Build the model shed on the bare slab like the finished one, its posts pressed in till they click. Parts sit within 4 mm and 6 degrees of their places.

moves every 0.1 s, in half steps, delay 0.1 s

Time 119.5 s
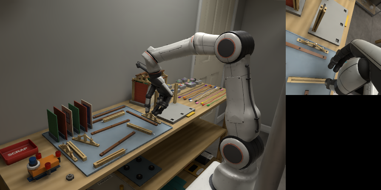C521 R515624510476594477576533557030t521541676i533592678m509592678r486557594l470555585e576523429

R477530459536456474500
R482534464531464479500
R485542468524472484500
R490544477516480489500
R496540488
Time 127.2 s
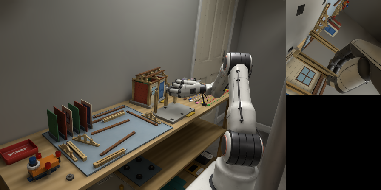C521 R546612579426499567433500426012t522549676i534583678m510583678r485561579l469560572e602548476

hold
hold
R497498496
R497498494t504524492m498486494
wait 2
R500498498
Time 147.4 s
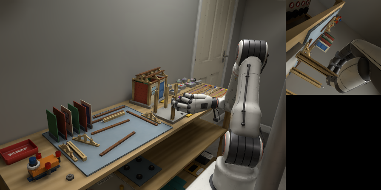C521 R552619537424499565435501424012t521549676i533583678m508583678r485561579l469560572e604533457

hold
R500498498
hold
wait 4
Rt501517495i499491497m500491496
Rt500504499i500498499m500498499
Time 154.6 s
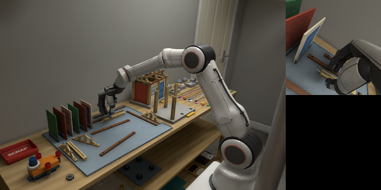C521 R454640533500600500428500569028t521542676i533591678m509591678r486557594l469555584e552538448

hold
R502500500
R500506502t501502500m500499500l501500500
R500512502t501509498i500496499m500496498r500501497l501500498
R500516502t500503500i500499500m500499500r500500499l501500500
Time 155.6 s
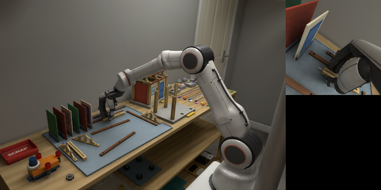C521 R454645533500600500428500569024t522545676i533589678m509589678r486557594l470555584e551539449

R504506497
R504506497
hold
hold
Rt500505500i500494500m500496500
hold
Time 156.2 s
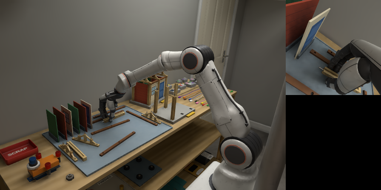C521 R454647532500600500428500569019t522547677i534586678m509587678r486557594l470555584e551539449

Rt500505500i500494499m500496500
Rt500499500i500494499m500499500
Rt500505498i500497499m500498499r500500499
Rt501516495i499493498m500494497r500501496l500501497
Rt503526491i498490496m500490495r500500496l501501496
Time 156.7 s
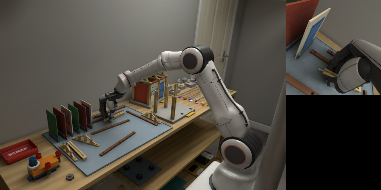C521 R454647532500600500428500569014t521549676i534583678m509585677r486557592l470556583e551539449

Rt503527491i497488496m499488495r500500496
Ri497487495r500500496l501501497
Rt503525491r500500496l501501497
Rr500501496l500501497
Rr500501496l500501497
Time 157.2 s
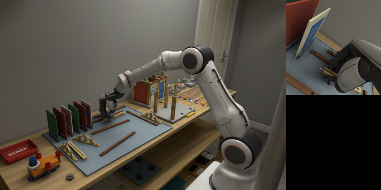C521 R454647532500600500428500569012t522550676i533583678m508584677r486558585l470558577e551539449

hold
Rr499501496l500501497
hold
R502496500r499501497l500501497
R502492500
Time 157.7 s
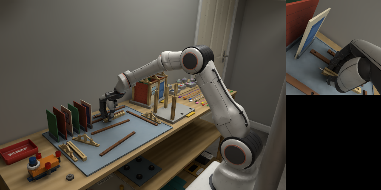C521 R454646532500600500428500569012t522550676i533583678m508584677r486559580l469559573e551539449

R502482500r500502499
R502470500
R504448499
R510430498
R522412500
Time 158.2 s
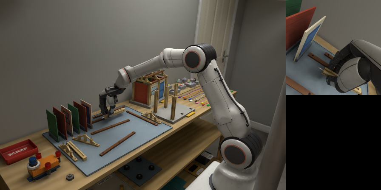C521 R455636532500600500428500569012t522550676i533583678m508584677r486560580l469559572e554536447

R538400500
R562398498
R583404497
R606412501
R620424503498500500500
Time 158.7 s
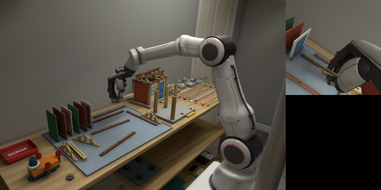C521 R473610532499600501428499569012t522550676i533583678m508584677r486560580l469559572e570527437

R622442505497506509500
R619456507497514517500
R613466510496520525500
R605476511497524531500
R597484513497524533500
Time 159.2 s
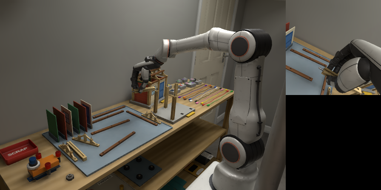C521 R502599534480598501439487578012t522550676i533583678m508584677r486560580l469559572e587521420

R589488514497524533500
R579492514497524531500
R575494514497524531500
R569496515497522531500
R570500517497524533500
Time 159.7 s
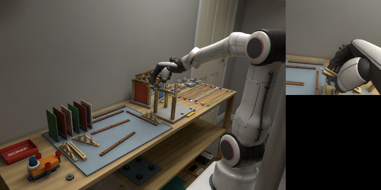C521 R524595538448585508468471590012t522550676i533583678m508584677r486560580l469559572e592521409

R574502520496526537500
R577502522496528539500
R581506527497532543500
R582510531497534547500
R587514537496536551500
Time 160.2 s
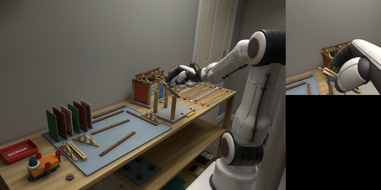C521 R543595545425562524503467594012t522550676i533583678m508584677r486560580l469559572e591521408

R588516542496536553500t502524491r500501499
R591520548496538553500
R590522554496538553500
R589528561494538554500
R584532565496536551500
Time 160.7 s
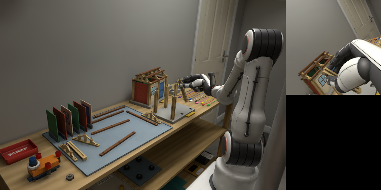C521 R568598559417522551548482586012t521550676i533583678m508584677r486561579l469559572e594522426

R578536566497530543500
R571538563498524535500
R558540556498516525500
R544544548498510512500
R525538530
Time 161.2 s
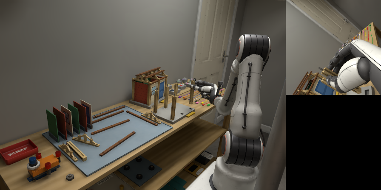C521 R587608576425500566566499575012t521550676i533583678m508584677r486561579l469559572e600529449

R510528515500502502500
R501516504
hold
hold
R497500496
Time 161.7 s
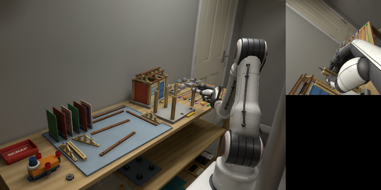C521 R589612578426500567567499574012t521550676i533583678m508584677r486561579l469559572e601531454

hold
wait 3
R498498498
R496498499
hold
hold
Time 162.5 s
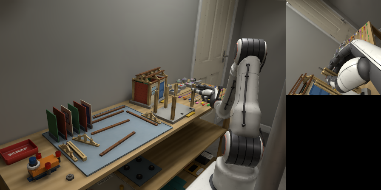C521 R589612578426500567567500574012t521550676i533583678m508584677r486561579l469559572e601531454

hold
R497504496498502502500
R497508496496502503500
R498510498496502503500
R498508498496502503500
R498506498496502503500
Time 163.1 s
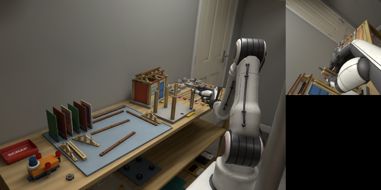C521 R588615578427500568568503573012t521550676i533583678m508584677r486561579l469559572e600532455

R500502498
R500500498
R500500498
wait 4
R500500500
R500504500
R500508498
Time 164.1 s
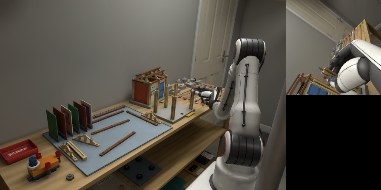C521 R588616578427500568568504573012t521550676i533583678m508584677r486561579l469559572e600532456

R500508498
R500510498
R500510498
R500510498
R500506498
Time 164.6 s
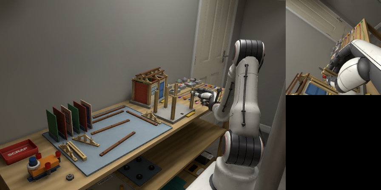C521 R588619578427500568568504573012t521550676i533583678m508584677r486561579l469559572e601533458

hold
R500498498
hold
hold
hold
